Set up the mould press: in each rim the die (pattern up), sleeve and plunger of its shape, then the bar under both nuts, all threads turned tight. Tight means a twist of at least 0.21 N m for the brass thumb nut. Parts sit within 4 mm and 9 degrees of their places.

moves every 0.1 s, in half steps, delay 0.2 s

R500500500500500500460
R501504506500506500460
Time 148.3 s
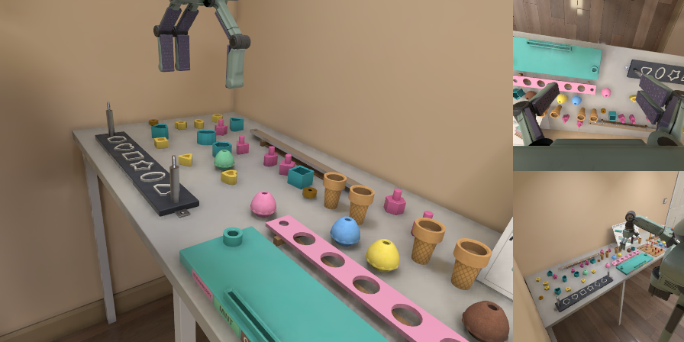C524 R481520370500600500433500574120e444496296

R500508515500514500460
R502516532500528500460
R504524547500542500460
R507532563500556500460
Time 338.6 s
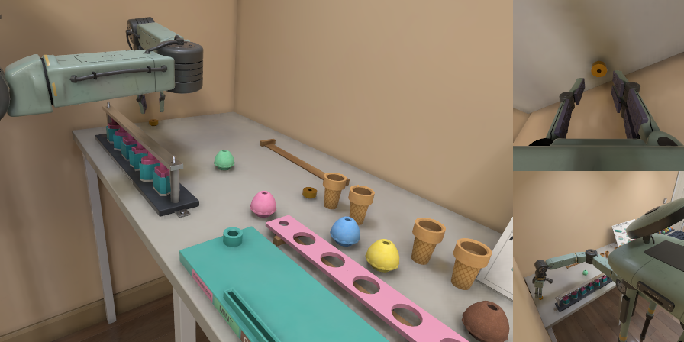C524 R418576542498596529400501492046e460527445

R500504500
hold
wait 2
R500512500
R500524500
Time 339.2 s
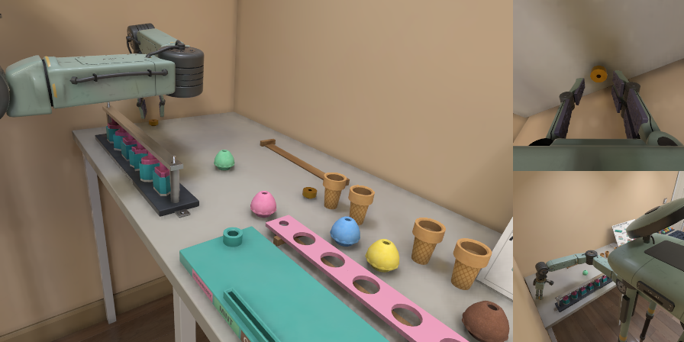C524 R417578542498596530400501492046e460530444

R500526500
R500520500
R500512500
R500508500
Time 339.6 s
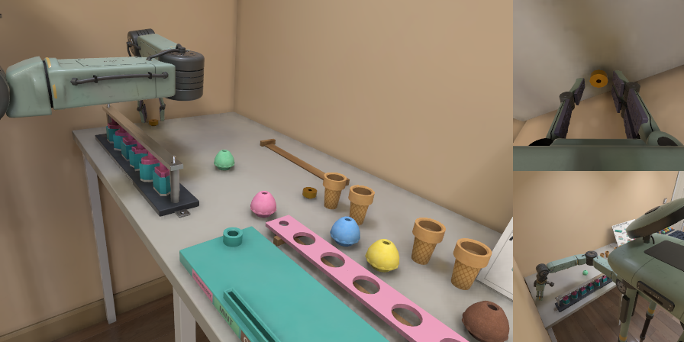C524 R417582542499596530400501492046e460531444

hold
hold
R500500500500500500460
R500500500500500500460
R500500500500500500460
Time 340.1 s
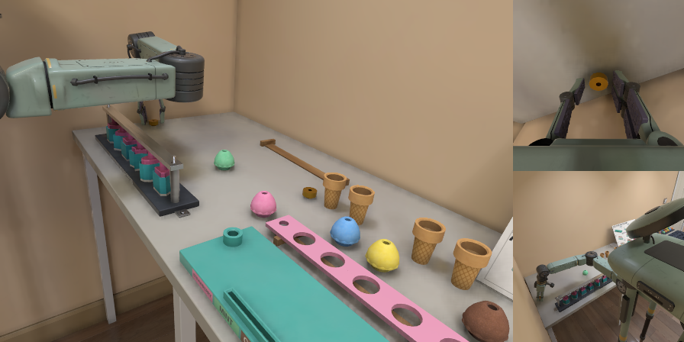C524 R417584542498596530400501492046e460532444

R500500500500500500460
hold
hold
hold
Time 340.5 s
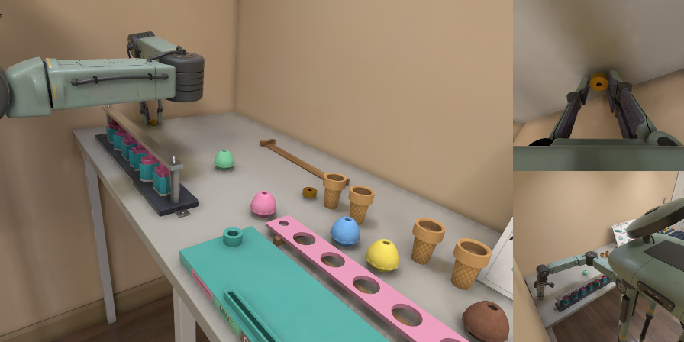C524 R417584542498596530400501492030e460532444

hold
hold
hold
R500486500
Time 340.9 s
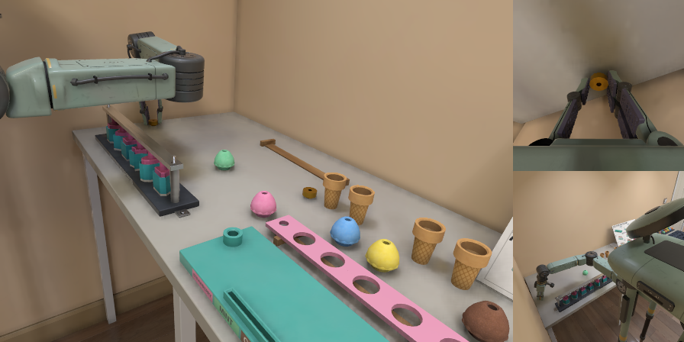C524 R417584542498596530400501492029e460532444

R498470497498504501500
R492450484498512501500
R482436469496524500500
R472422449496538500500
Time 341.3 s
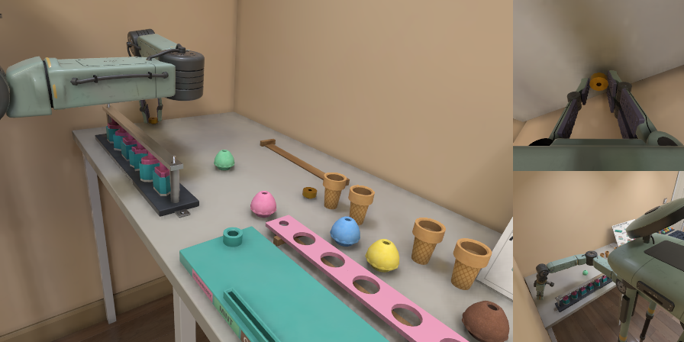C524 R417581542498596529400501493029e460531444

R464416433496550500500
R460418421496560500500
R454422416496566500500e489444498
R452432412497566499500
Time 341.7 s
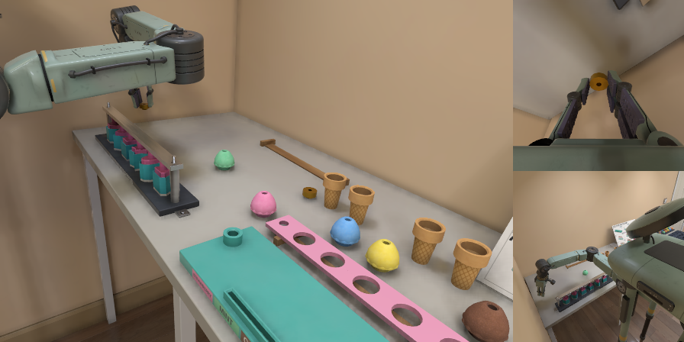C524 R412566532505596527402500518029e461520443

R452440412499566498500
R456452419501562497500
R464472433501552497500
R473498451502538499500
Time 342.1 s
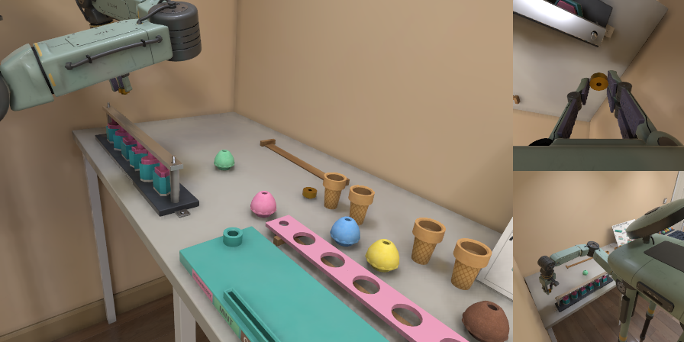C524 R402551514517596521421501561029e458508442

R482518469502524499500
R493526485
R497524495500504500500
R500514500
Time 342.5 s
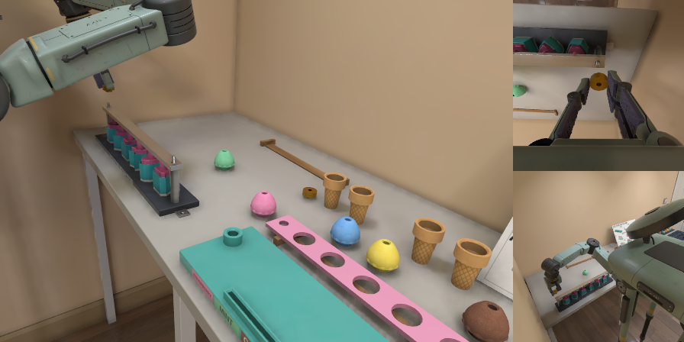C524 R397549503524596517442501581029e456503442

hold
hold
hold
hold
R499508498
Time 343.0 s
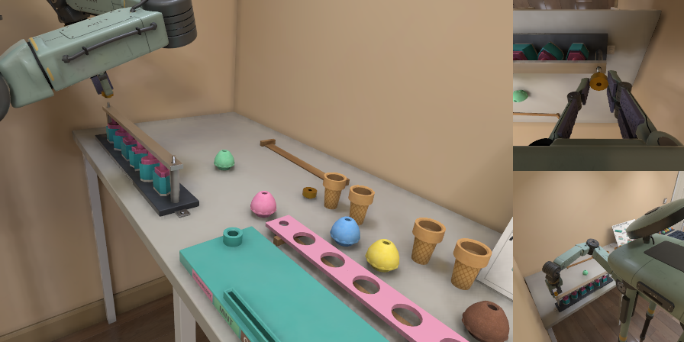C524 R396553502524596516443501582029e456504442

R498518497
R499522498502500499500
R500520500
R500516500
R500514500
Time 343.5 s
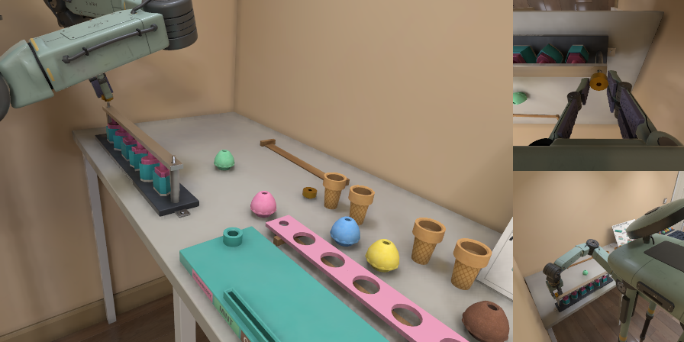C524 R396556502525595517443500582029e456505443

R499508498
hold
hold
R499502498500500500513
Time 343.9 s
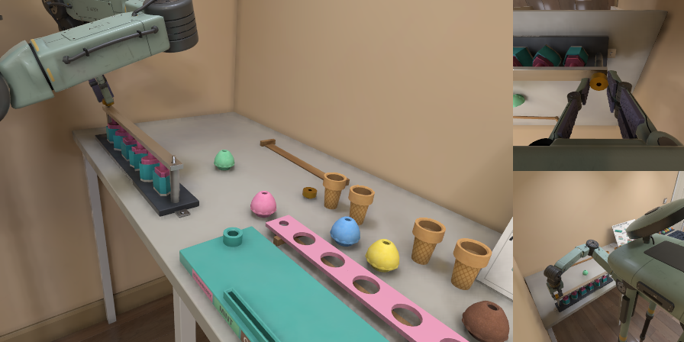C524 R396558502525595517443500582029e456506443

hold
hold
hold
hold
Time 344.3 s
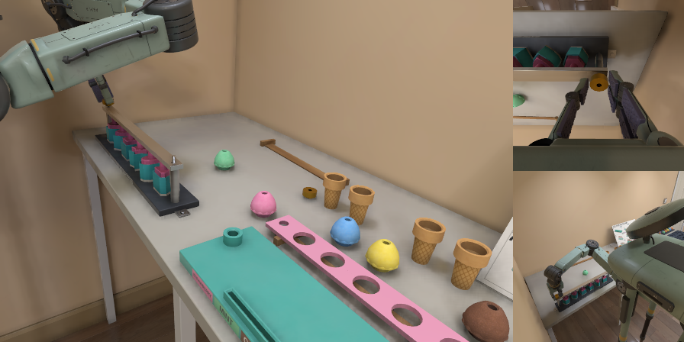C524 R396559502525595517443500582037e456506443

hold
R501500502496500505500
R501502502490500514500
R502504503485500521500
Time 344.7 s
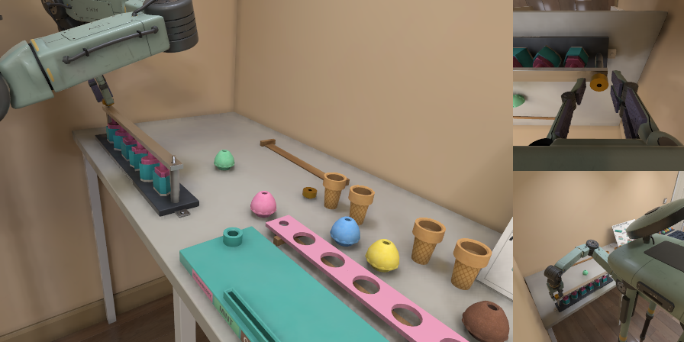C524 R396559502525595517443500582042e457506443

R503504505482500528500e515514486
R505506504482500528500e514506484
R504504502485500521500
R501502502490492514500
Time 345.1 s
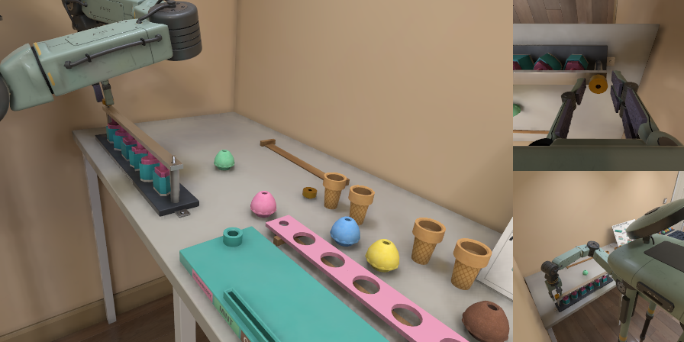C524 R397559503509599506443500582042e459510441

R500500500495480508500
R500500500499462503500
R500500500502444499500
R500502500501428497500
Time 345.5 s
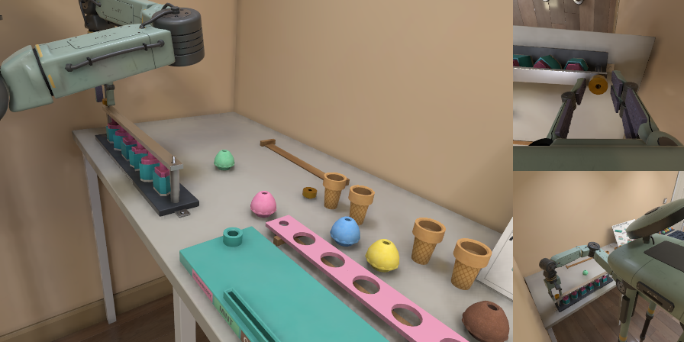C524 R397560503499600500435500576042e460512440

R500500500499416498500e499492498
R500500500500414500500e500486496
R500498500500420500500
R500500500500436500500
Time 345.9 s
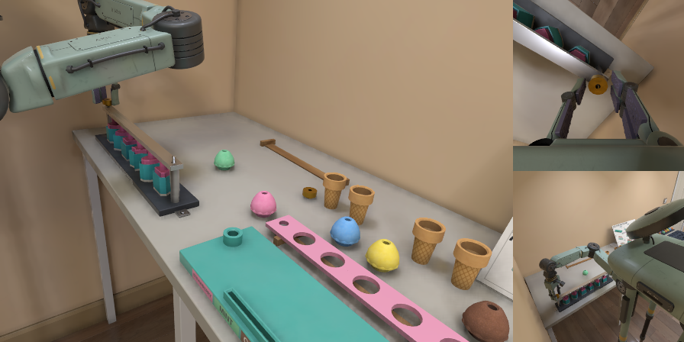C524 R397560503500600500405500531042e460514441

R500502500500454500500
R500500500500470500500
R500500500500482500500
R500500500500492500460
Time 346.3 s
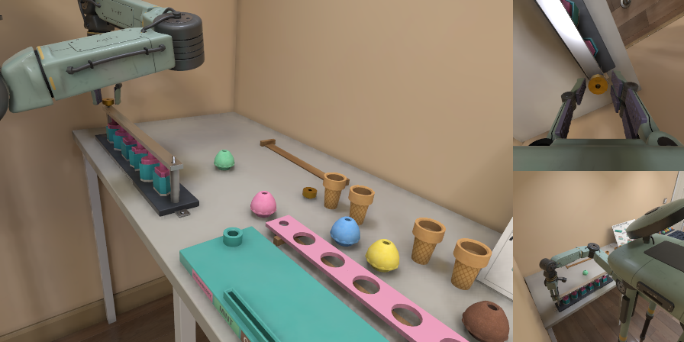C524 R397560503500600500401500489042e461514441

R500500500500498500460
R500500500500500500460
R500500500500500500463
hold
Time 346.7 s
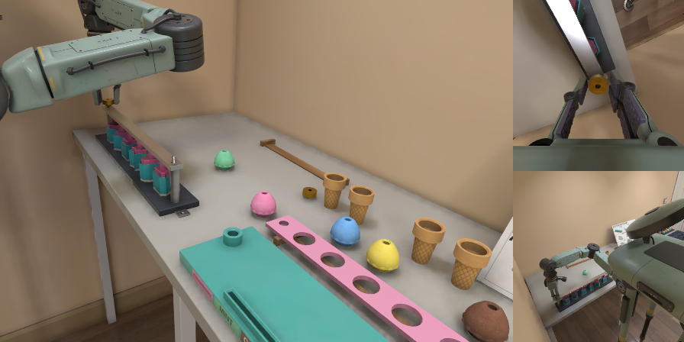C524 R397560503500600500401500484033e461515441

hold
hold
hold
R498500501500516500500
